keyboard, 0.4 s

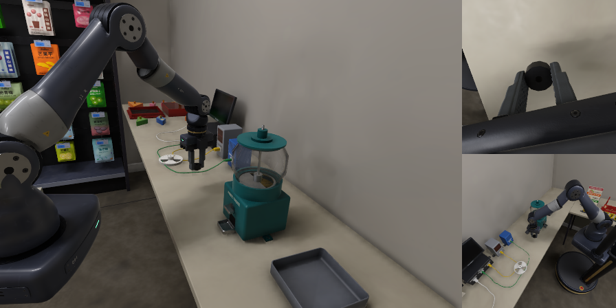R -103 416 875, -1 100 -1, 78 1 63, 31. Camera 518, 2 39 92, 100 -5 0

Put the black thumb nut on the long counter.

> a17 f62 w16 e5 x5
